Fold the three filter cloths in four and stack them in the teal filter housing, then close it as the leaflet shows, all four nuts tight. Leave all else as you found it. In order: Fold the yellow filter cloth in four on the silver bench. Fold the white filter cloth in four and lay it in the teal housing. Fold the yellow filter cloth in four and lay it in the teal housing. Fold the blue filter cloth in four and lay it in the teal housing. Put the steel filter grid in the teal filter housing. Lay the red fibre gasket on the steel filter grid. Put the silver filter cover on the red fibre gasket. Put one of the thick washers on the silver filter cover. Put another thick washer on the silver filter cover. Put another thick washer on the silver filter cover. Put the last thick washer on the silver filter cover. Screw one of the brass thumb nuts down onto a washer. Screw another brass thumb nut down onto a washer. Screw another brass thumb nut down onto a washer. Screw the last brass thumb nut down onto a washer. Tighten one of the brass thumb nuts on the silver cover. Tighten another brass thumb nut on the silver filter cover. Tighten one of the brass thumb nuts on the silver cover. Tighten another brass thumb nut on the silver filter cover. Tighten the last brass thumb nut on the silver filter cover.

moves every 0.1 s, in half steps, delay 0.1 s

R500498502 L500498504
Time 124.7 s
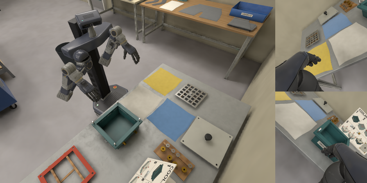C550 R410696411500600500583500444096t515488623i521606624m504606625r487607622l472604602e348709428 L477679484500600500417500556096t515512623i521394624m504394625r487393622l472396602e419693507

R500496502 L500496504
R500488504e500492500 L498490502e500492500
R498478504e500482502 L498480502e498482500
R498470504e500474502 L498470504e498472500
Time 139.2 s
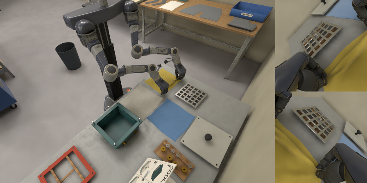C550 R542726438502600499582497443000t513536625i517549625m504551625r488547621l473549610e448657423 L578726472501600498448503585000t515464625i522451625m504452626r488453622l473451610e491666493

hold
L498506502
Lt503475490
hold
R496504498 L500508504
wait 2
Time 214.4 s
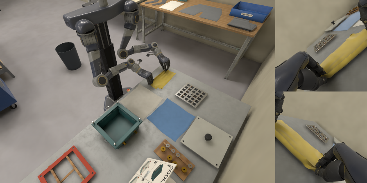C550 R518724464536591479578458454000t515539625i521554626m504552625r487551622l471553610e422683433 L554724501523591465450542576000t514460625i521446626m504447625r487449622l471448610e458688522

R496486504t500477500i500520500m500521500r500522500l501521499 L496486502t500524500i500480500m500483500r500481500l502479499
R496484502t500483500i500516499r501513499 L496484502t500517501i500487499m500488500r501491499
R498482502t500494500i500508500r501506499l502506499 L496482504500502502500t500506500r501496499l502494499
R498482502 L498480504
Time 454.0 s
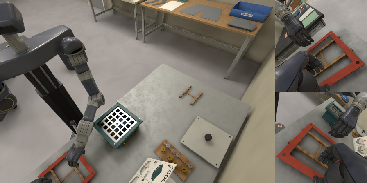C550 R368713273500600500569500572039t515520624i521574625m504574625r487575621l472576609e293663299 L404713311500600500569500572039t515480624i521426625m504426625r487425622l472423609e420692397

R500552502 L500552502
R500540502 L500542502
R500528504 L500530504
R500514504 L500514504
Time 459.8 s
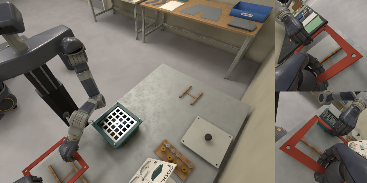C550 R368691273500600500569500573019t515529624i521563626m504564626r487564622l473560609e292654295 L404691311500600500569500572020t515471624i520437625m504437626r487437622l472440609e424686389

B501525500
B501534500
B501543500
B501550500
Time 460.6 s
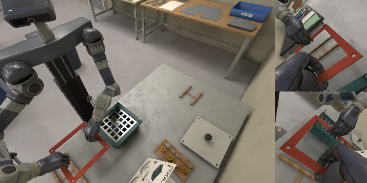C550 R394691299500600500569500573019t515529624i521563626m504564626r487564622l473560609e316654318 L431691338500600500569500572020t515471624i520437625m504437626r487437622l472440609e448686413

R500496504 B502568500
B502566500
B502563501
B501559501
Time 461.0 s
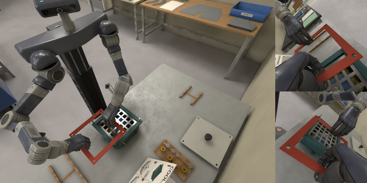C550 R416691321500600500569500573019t515529624i521563626m504564626r487564622l473560609e337654339 L452691359500600500569500573020t515471625i521437625m504437626r487437622l472440609e469686433

B501554500
B501547500
B501539500
B501530500
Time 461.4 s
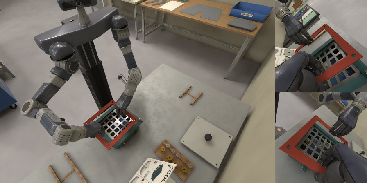C550 R432691337500600500568500573019t515529624i521563626m504564626r487564622l473560609e354654356 L468691375500600500569500573020t515471625i521437625m504437626r487437622l472440609e485686450

Rt502513496i500491497m500495497 B501520500
B501510500
hold
R494500498
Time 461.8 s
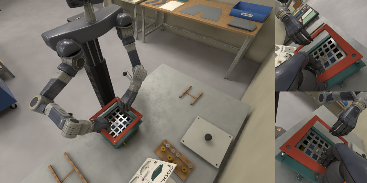C550 R437691342500600500568500573019t515529624i521563626m504564625r487564622l473560609e361654363 L474691381500600500569500573020t515471625i521437625m504437626r487437622l472440609e492686457

hold
hold
hold
hold
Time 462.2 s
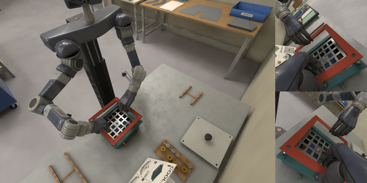C550 R436691341500600500569500573019t515529624i521563626m504564625r487564622l473560609e360654363 L473691380500600500569500573020t515471625i521437625m504436626r487437622l472440609e492686457

hold
hold
hold
hold
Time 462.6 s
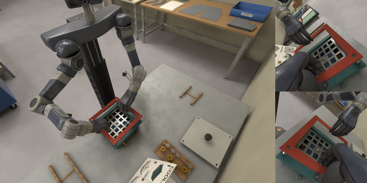C550 R437691341500600500568500573019t515529624i521563626m504564625r487564622l473560609e360654363 L473691380500600500569500573020t515471625i521437625m504436626r487437622l472440609e492686457

R500500504 L500500504
R500502504 L500502504
R500506504 L500506504
R498508504 L500510504
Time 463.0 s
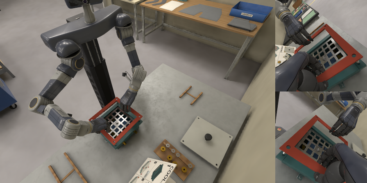C550 R437692342500600500568500573019t515529624i521563625m504564625r487564622l473560609e360654363 L473692380500600500569500573020t515471625i521437625m504437626r487437622l472440609e492686457

R498510504 L500512504
R498510504 L500512504
R500510504 L500510504
R500510504 L500510504
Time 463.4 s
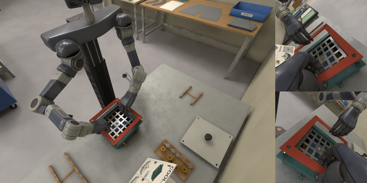C550 R436694342500600500569500573019t515529624i521563625m504564624r487564622l473560609e360656364 L473695380500600500569500573020t515471625i521437625m504437626r487437622l472440609e492688459

R498508504 L498508504
R498504502 L498504504
hold
hold
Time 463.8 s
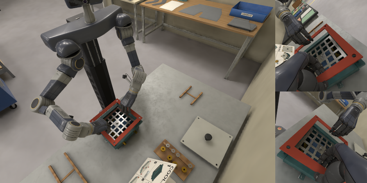C550 R436696342500600500569500573019t515529624i521563625m504564624r487564622l473560609e360657364 L473696380500600500569500573020t515471625i521437625m504437626r487437622l472440609e491688460

R500498504
hold
Lt501486496r501505498
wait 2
R498502502 L500502502
R498504504 L500506502
R498506504500502500500 L500508504500500500500
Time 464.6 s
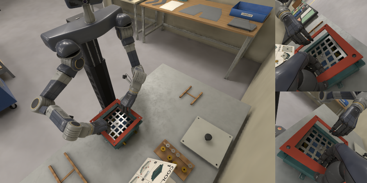C550 R436697342500600500568500573019t515529624i521563625m504564624r487564622l473560609e360657364 L473696380500600500569500573020t515471625i521437625m504437626r487437622l472440609e491688460

R500506504 L500506504
R500506502t501514496m501496499r500499500 L500506502
R500506502 L500506502
R500508502 L500508504
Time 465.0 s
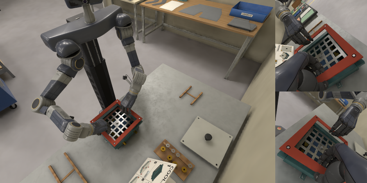C550 R436698342500600500569500572019t515529624i521563625m504564625r487564622l473560609e360658365 L473699380500600500569500572020t515471625i521437625m504437626r487437622l472440609e491689461

R500506504 L500506504
R498502504 L500504504
hold
hold
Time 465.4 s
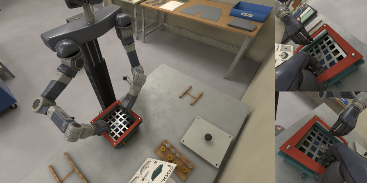C550 R436700342500600500569500572019t515529624i521563625m504564625r487564622l473560609e360659365 L473700380500600500569500572020t515471625i521437625m504437626r487437622l472440609e491689461

R500498502
hold
R500500502 L500500502
R500504502 L500502502
R500508504 L500506504
R500510504 L500510504
R500512502 L500512502
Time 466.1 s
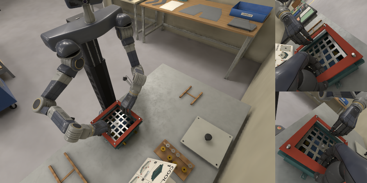C550 R436701342500600500569500572019t515529624i521563625m504564625r487564622l473560609e361659366 L473701380500600500569500572020t515471625i521437625m504437626r487437622l472440609e491690462

R498512502 L500512502
R500512504e500498500 L500512502
R500510504 L500512504
R500508502 L500508504
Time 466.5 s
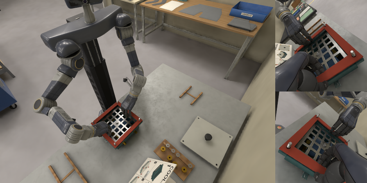C550 R436704342500600500569500572019t515529624i521563625m504564625r487564622l473560609e361660366 L473704380500600500569500572020t515471625i521437625m504437626r487437622l472440609e490690463

R500506502 L500504502
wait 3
Rt501507499i500496499m500498500 L500500504t501493498i500503499m500502499r500502499
Rt500499500i500499500m500499500r500499500 Lt500501500i500501500m500501500r500501500
Rt500499500i500502500m500501500r500502500l500502500 Lt500501500i500498500m500498500r500498500l500498500
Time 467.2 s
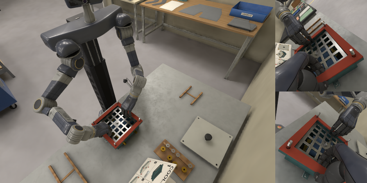C550 R436706342500600500569500572020t515528624i521563626m504564625r487564622l473560609e361661366 L473706380500600500569500572020t515472625i521437625m504437626r487437622l472440609e490691464

Rt500498500i500503500m500503500r500503500l500503500 Lt500503500i500497500m500497500r500497500l500497500
Rt500497500i500504500m500504500r500505500l500505500 Lt500503500i500496500m500496500r500496500l500495500
Rt500492500i500508500m500508500r500509500l500512500 L500498502t500507500i500493500m500492500r500492500l499488500
Rt500493500i500508500m500507500l499514500 Lt500507500i500492500m500492500r500491500l499486500
Rl500510500 Lt500505500l500490500
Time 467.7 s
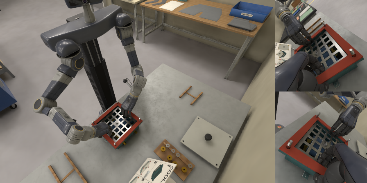C550 R436706342500600500569500572030t515524624i521569626m504569625r487570622l472566609e361661366 L473706380500600500569500573030t515476625i521432626m504431626r487432622l472434609e490691464

Lt500502500l501495500
hold
hold
hold
Lt500499500
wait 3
R500480504 L500482504t500508500i500493500m500493500r500493500l500493500
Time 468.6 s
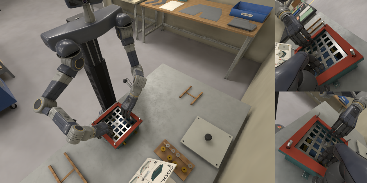C550 R436706342500600500569500572040t515519624i521574626m504574625r487575622l472576609e361661366 L473706380500600500569500573040t515480625i521426626m504426626r487425622l473423609e490691464

R500460504 L500462504t500514500i500487500m500487500r500487500l501489500
R498446502 L500444502
R496438502 L504436504
R488438498500502500500e492470488 L528432511500490500500l500499500
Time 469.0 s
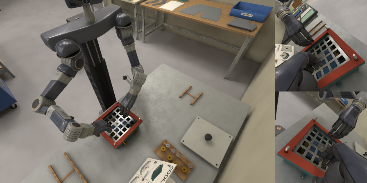C550 R436697342500600500569500572040t515519624i521574626m504574625r487575622l472576609e360658365 L473697380500600500569500573064t515493625i521414626m504414626r487413622l473412609e491689461

R476444495500504500500e484470495 L557434518500478500500l499499500
R468454495500506500500e480478503 L575454519500472500500l499499500
R466466497500506502500 L583476519500470500500l500498500
R464476499500506500500 L585490517500468500500
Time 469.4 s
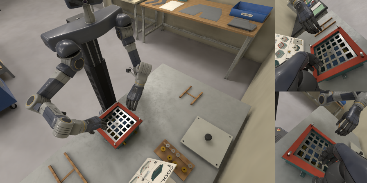C550 R431686340500600500571500570040t515519624i521574626m504574625r487575622l472576609e357652365 L486685383500600500556500583067t515494625i521413626m504413626r487412622l472411609e495686458

R462480500500508500500 L585496515500468500500
R462482502500508500500 L585498513500468500500
R462484504500508500500 L586500511500468500500
R462486504500508500500 L588500509500466498500
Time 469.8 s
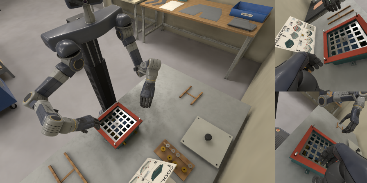C550 R422682340500600500575500566040t515519624i521574626m504574625r487575622l472576609e352651368 L504685385500600500534500594067t515494625i521413626m504413626r487412622l473411609e499686461

R462488506500506500500 L588498507500466498500
R462488508500506502500e477492521 L586498507500466500500
R462490509500506502500e477492523 L586500505500466500500
R464490509500506500500e479496523 L586500503500466498500
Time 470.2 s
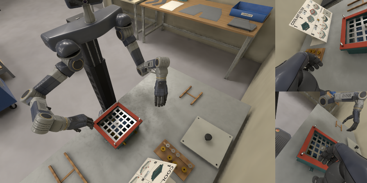C550 R414679341500600500579500562040t515519624i521574626m504574625r487575622l472576609e346651373 L524685386500600500508500600067t515494625i521413626m504413626r487412622l473411609e503685462

R466490509500506500500 L582500501500466498500
R466492511500506500500 L582502499500466500500
R469492513500506500500 L580506495500468500500
R469492513500506500500 L580514495498468498500
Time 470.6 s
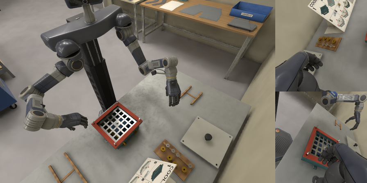C550 R407678343500600500581500558040t515519624i521574626m504574625r487575622l472576609e342651379 L542685385499600500483499599067t515494625i521413626m504413626r487412622l473411609e507682461

R469492513500506500500 L578520495498466498500
R469492515500506500500 L578524493500466498500
R471494515 L576526489500468498500
R473496515500504502500e487494521 L570528489498470498500
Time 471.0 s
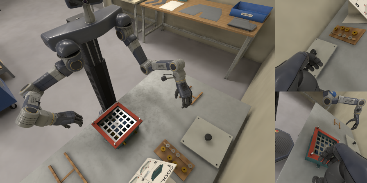C550 R400676345500600500584500554040t515519624i521574626m504574625r487575622l472576609e339651385 L560690383500600501459499591067t515494625i521413626m504413626r487412622l473411609e511679460

R477496515500504502500 L562526490498474498500
R480496513 L548520492500480500500
R486498509500502500500e500514508 L532512495500484500500
R494498506e504514502 L516506497
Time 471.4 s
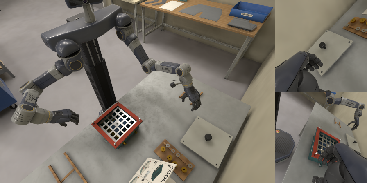C550 R395676347500600500585501553040t515519624i521574626m504574625r487575622l472576609e336651389 L571695381499600500445499583067t515494625i521413626m504413626r487412622l473411609e513675458

R498498504
hold
hold
hold
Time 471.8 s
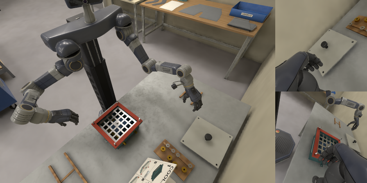C550 R395676348500600500585501552040t515519624i521574626m504574625r487575622l472576609e336653390 L573696380500600500442500581067t515494625i521413626m504413626r487412622l473411609e514674457

hold
hold
L500500502
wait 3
B506498500
B517493500
L502502500 B528489499
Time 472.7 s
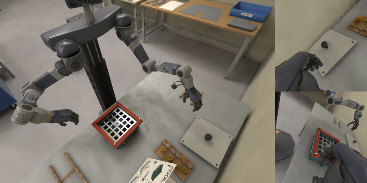C550 R395676347500600499585501552040t515519624i521574626m504574625r487575622l472576609e337653389 L573696380500600500442500581067t515494625i521413626m504413626r487412622l473411609e514674456

B538485499
B546482499
B550480499
B551480498
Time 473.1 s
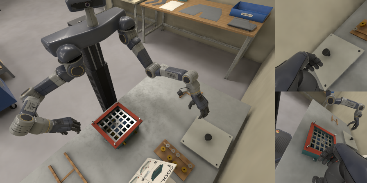C550 R402676332500600500586501552040t515519624i521574626m504574625r487575622l472576609e344653374 L580696364500600500442500581067t515494625i521413626m504413626r487412622l473411609e521674441

B549480498
B545482499
B538485500
B529489499
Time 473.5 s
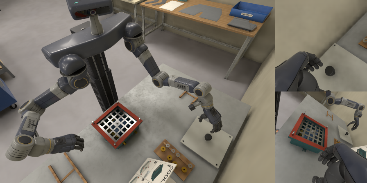C550 R411676310499600500586501552040t515519624i521574626m504574625r487575622l472576609e353653353 L590696342500600500442500582067t515494625i521413626m504413626r487412622l473411609e531674420

B518493499
hold
hold
hold
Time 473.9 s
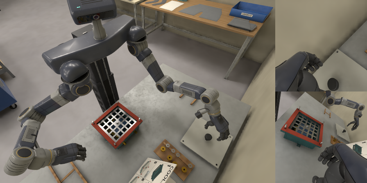C550 R415676302499600500586501551040t515519624i521574626m504574625r487575622l472576609e357653346 L594697333500600501442499582067t515494625i521413626m504413626r487412622l473411609e535674411

hold
hold
hold
hold
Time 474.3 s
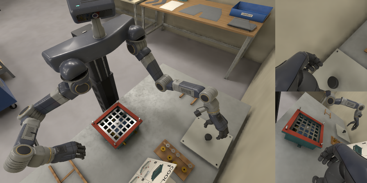C550 R414676303500600499586501551040t515519624i521574626m504574625r487575622l472576609e357653345 L593696334500600500442500582067t515494625i521413626m504413626r487412622l473411609e535674411

hold
hold
hold
L502506504t500496500i500504500m500504500r500504500l499503500
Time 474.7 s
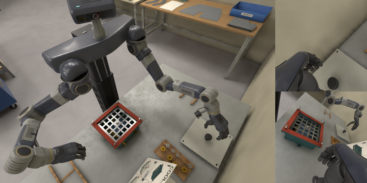C550 R415676303499600500586501551040t515519624i521574626m504574625r487575622l472576609e357653345 L593696334500600500442500582067t515494625i521413626m504413626r487412622l473411609e535674411

L504514504l499503500
L504524508500498500500l499502500
L506528510t500497500m500501499l500499499
L506534508498498500500t501488499i500506500m500504499l499497498
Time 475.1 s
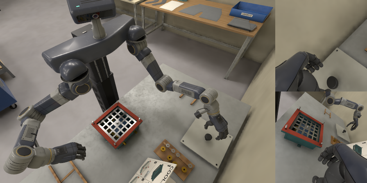C550 R415676302499600500586501551040t515519624i521574626m504574625r487575622l472576609e357653345 L594699334500600500442500581060t515491625i521417626m504416626r487416622l473417611e534675412

L504538506t500498500i500502500m500501500l499497498
L500540504t500502500i500499500m500499500l499497499
L500540504l499496499
L498542502
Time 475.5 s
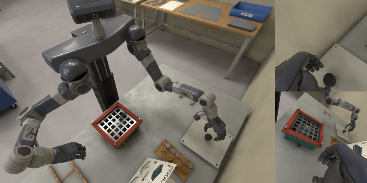C550 R415676303500600500586501551040t515519624i521574626m504574625r487575622l472576609e357653345 L595706335500600500441500581051t515485624i521420626m504419625r487416622l473418611e533678414

L500540502
L500536502
L500532504
L498526504
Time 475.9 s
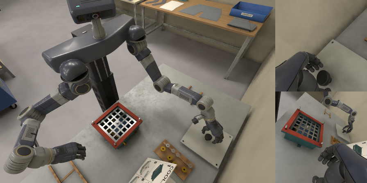C550 R415676303500600500586501551040t515519624i521574626m504574625r487575622l472576609e357653345 L595716335500600500441500581057t515489625i521417626m504417625r487416622l473417611e531679415

L498518502
L500508502
hold
hold
